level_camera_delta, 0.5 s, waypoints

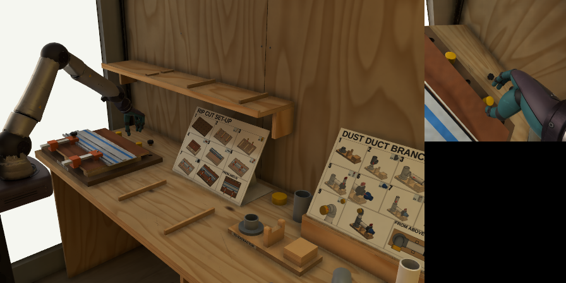R -375 698 1884, 0 100 -1, 52 1 86, 52, tips 15 13 124, 24 80 125, 6 80 125, -10 40 66, -21 39 59. Base. Camera 811, 0 37 93, 100 1 0

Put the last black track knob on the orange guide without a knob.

R561547601501500500501t500500500i500500500m500500500r500500500l500500500 B500500500
